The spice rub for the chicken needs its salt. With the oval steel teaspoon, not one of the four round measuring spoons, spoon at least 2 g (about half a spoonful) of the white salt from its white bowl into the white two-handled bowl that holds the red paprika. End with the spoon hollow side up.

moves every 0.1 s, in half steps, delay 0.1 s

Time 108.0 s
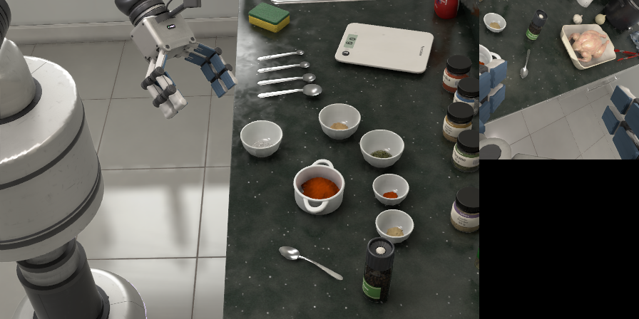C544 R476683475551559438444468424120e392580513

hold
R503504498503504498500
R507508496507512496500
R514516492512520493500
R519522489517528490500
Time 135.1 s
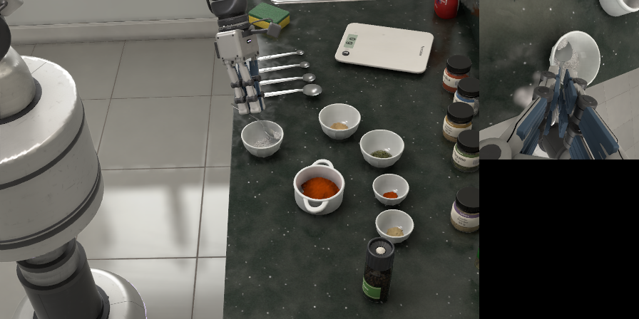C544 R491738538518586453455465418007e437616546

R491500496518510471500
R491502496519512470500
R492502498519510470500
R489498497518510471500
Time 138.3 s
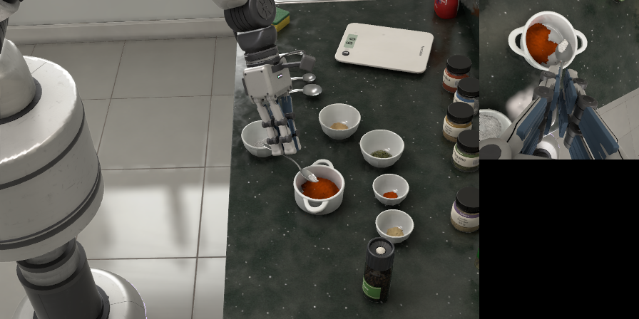C544 R509729497519585452455464418007e442612521

R513494499490486538500
R513494499490484538500
R513494499491482536500
R515494498491482536500
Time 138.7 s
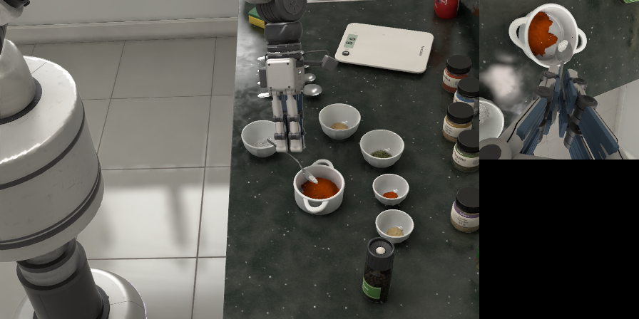C544 R512728497500585447477448418007e448622523

R515496498491482536500
R517498497492480537500
R515498498494478534500
R512498497495478531500
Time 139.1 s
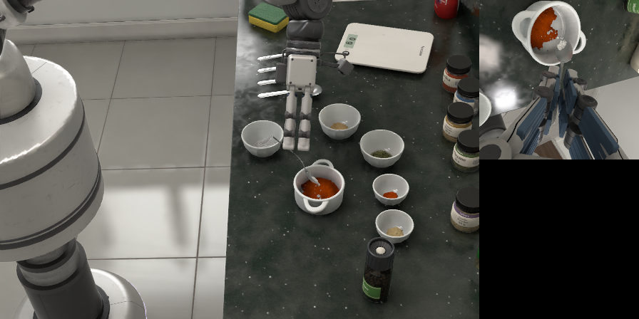C544 R514727497488581442498442419007e452630524

R511498498495482526500
R508500498497488518500
hold
hold
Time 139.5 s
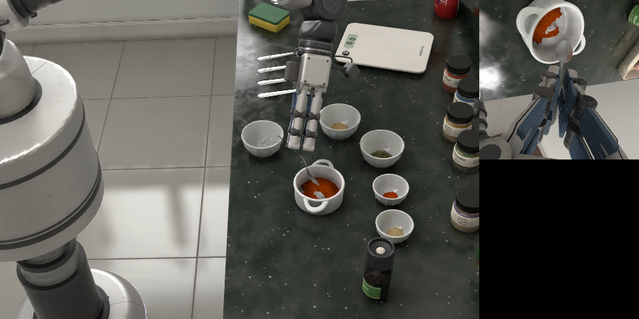C544 R516727496482577439516441421007e456639525

hold
hold
hold
hold
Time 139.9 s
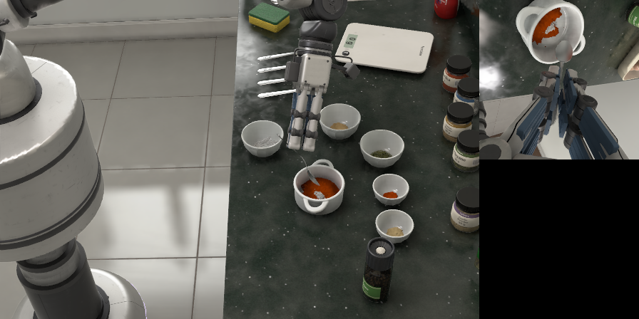C544 R516727496482577439516441421007e456639525

hold
R487488517499500498500
R472476535496500498500
R450470564495498496500
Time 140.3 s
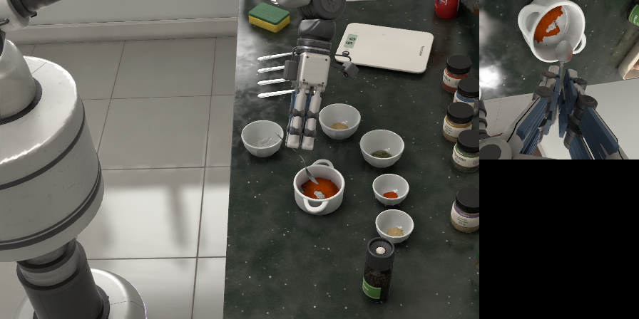C544 R515726498483577439516441421007e455638525

R433478583494498497500
R426490595495500496500
R424498596495500496500
R426504595496500498500
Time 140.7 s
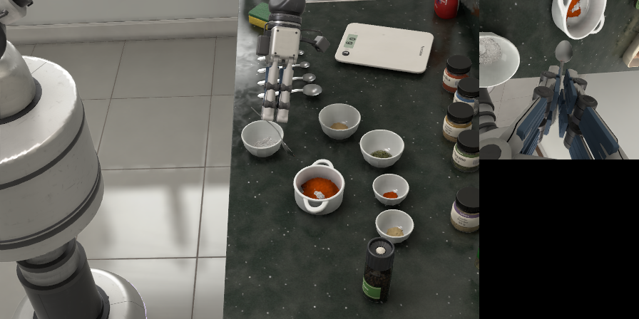C544 R503722514486575436515437424007e448627535

R426508595496500498500
R439514578496500498500
R455518557496500498500
R476514530496500498500
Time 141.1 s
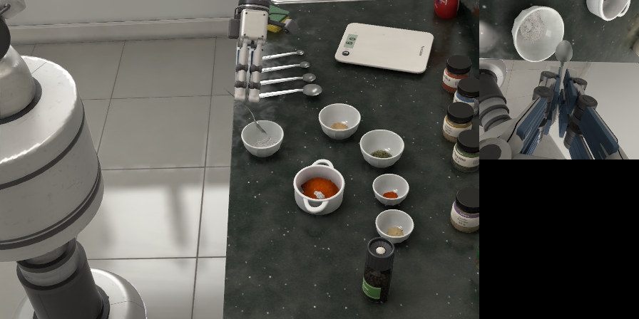C544 R489724531489573433514434426007e442622546

R491508512
hold
hold
hold
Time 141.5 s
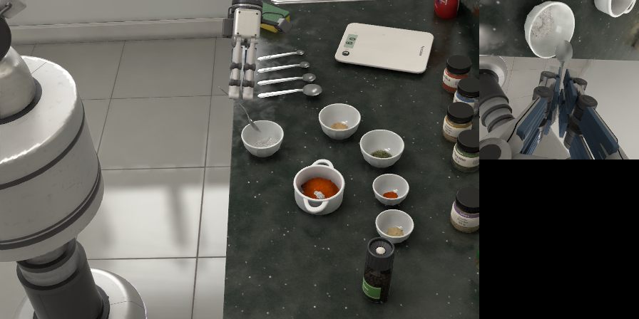C544 R487725534489573432513433427007e441623549

hold
R499514494501500502500
R497528488
R496540486
R497542490
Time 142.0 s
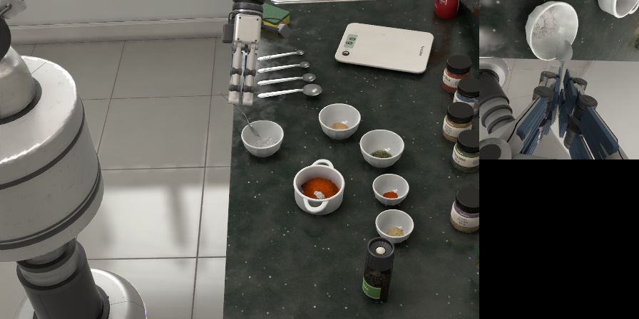C544 R487729532488573432514434426007e442624549

R497542495
R501538497
R507528500
R511520503499500498500
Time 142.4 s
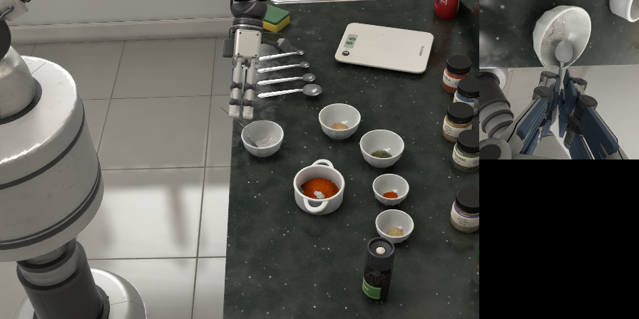C544 R487736531488573432514434426007e444629549

R516510507
R518504510
R520502514
R515502517499500498500
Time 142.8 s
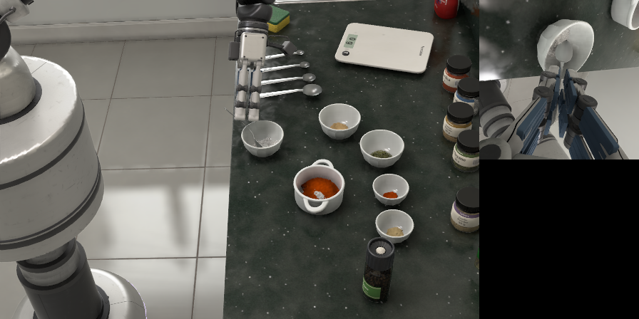C544 R490738532489573432513433427007e445633550

R509504520496498493500
R509504523496500489500
R509502520497504488500
R512498516504508486500
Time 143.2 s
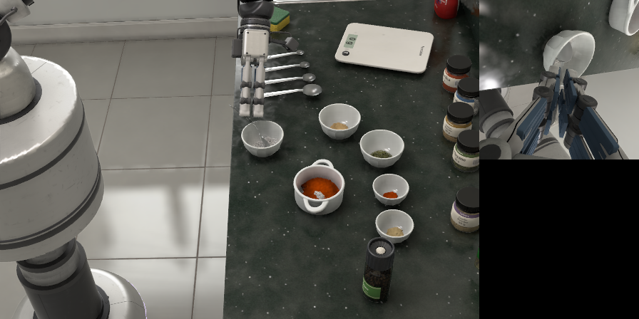C544 R492739536492571430510431428007e445636552

R510494513509512481500
R506494506514516476500
R501494502516518472500
R500496500517518469500
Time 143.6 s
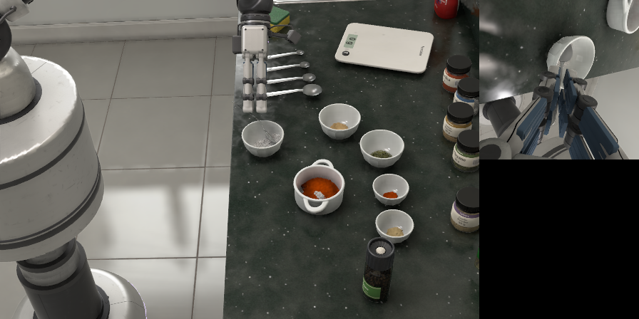C544 R494738538496576436494435424007e444633552

R497496499517518469500
R495496499516518472500
R494498497516516472500
R495498496517516469500
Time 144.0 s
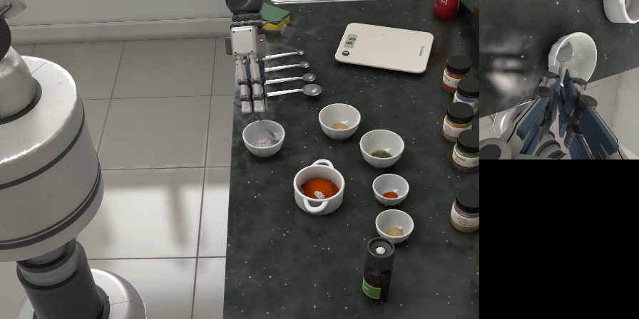C544 R493738538507583445471449419007e440622548

R494500497517514469500
R494500497518514471500
R494500497518512471500
R492500495518512468500
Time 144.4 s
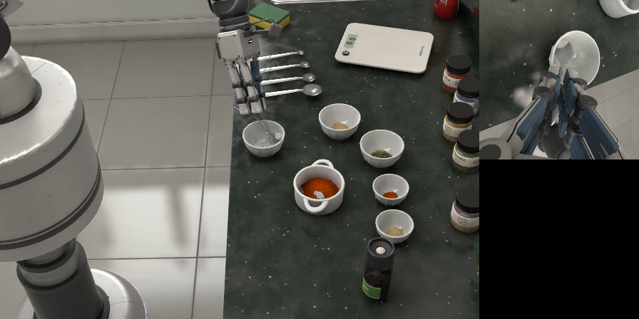C544 R492738538518586453456464418007e438617546

R491502496518510468500
R489502497518510468500
R492500498519510470500
R489498497518510471500
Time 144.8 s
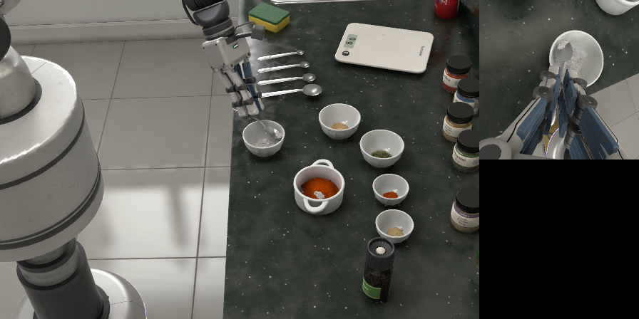C544 R490738537534586462445485418007e434611544

R486494496509506472500
R483490498497504472500
R481486499489502474500
R483486498491502480500
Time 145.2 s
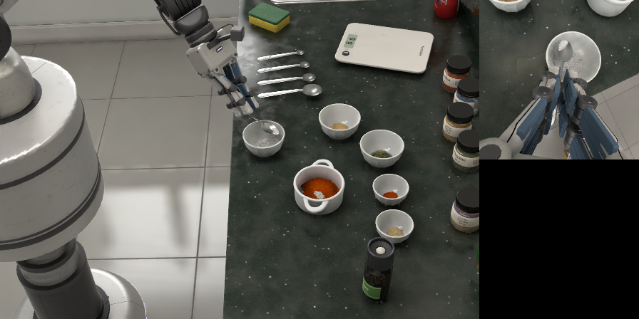C544 R487736536550578463441500419007e431609546

R489492497495500487500
hold
hold
hold
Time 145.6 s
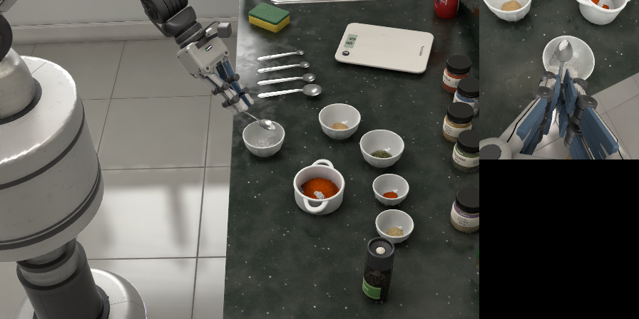C544 R486735536555574461441501419007e430609548

hold
hold
hold
hold
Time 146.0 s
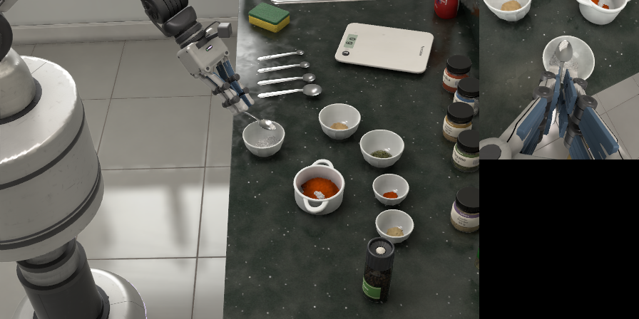C544 R486735536554574461441501419007e430609548

hold
hold
R507496484
R516494465
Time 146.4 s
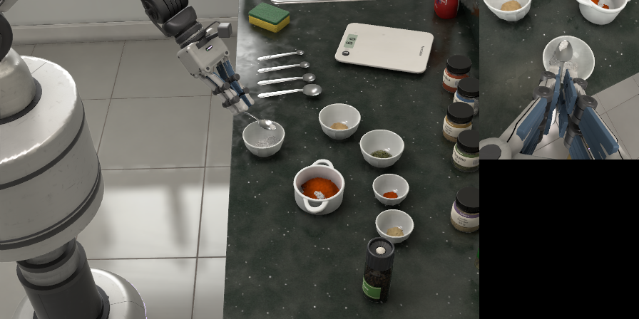C544 R486735536554574461441501419007e430609548

R529490439
R538490422
R544490409
R545494406
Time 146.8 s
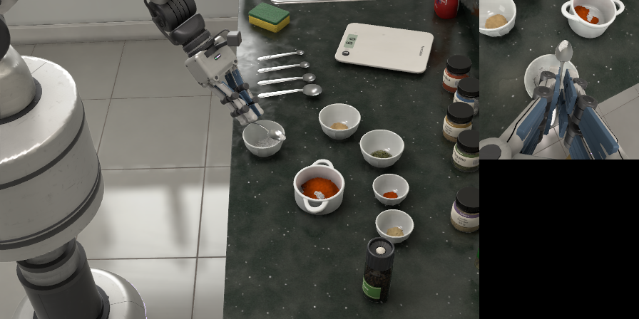C544 R492733524554575461441501419007e432608540

R545496411499500505500
R543496419495500515500
R539492436491498524500
R533490453489498532500
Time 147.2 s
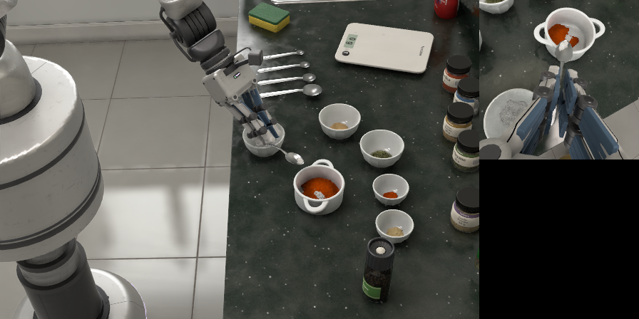C544 R500733507549577460441496419007e437607527

R531490461489496532500
R532492460490494531500
R526492469490492531500
R519490484490492534500
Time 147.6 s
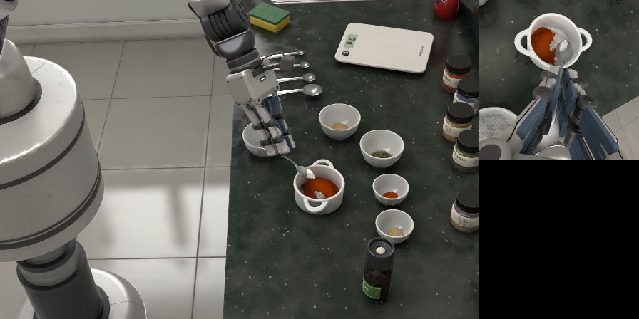C544 R506731498533583456446479419007e439609522

R513490499489490537500
R513492502488488539500
R514492501490486538500
R514492501490484538500
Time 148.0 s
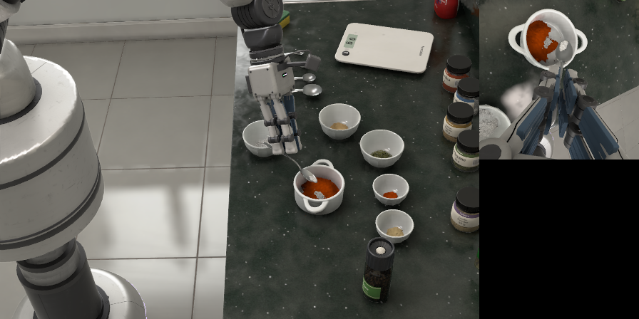C544 R509729497515586451459460418007e443613521

R514494501492484537500
R515494498492484537500
R515496498491482536500
R515496498491480536500
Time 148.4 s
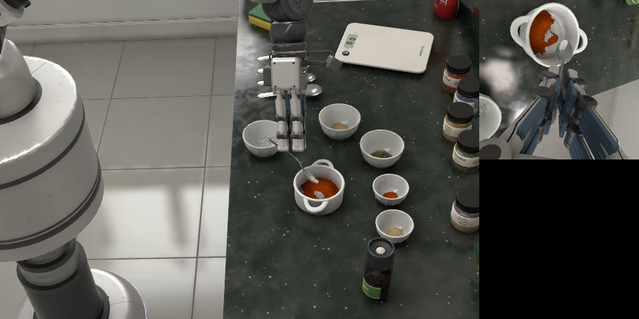C544 R512727497496585447482447417007e449624523

R515496498492480535500
R516496495492480535500
R514498496493480532500
R511500498496480528500
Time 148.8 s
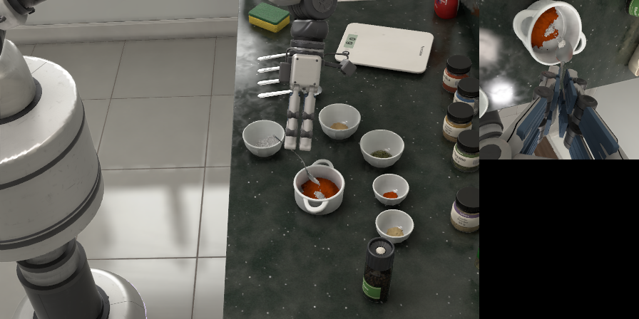C544 R515727497486580442504442419007e453632524

R506500499497486518500
hold
hold
hold
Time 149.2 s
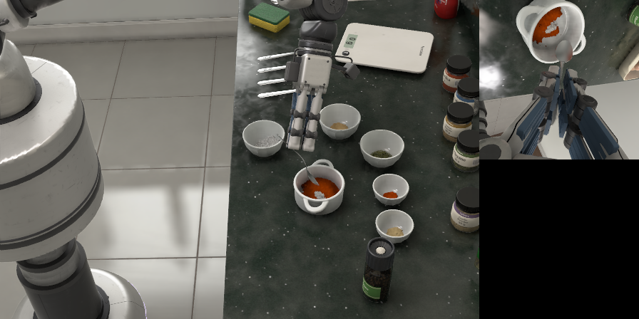C544 R516727496482578439516442420007e456639525

hold
hold
R492484514502500503500
R479470531504500507500
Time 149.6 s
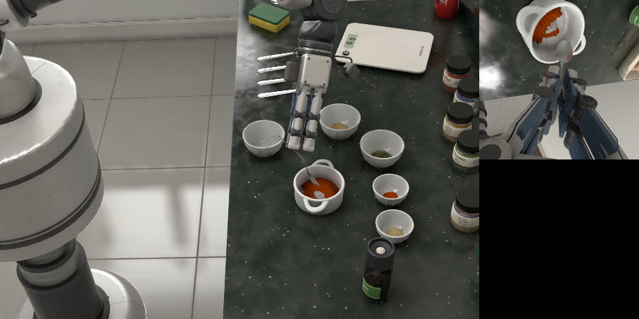C544 R516727496482578440516442420007e456639525

R458464559504498507500
R440474579504498507500
R432482593502498508500
R430490594503500510500
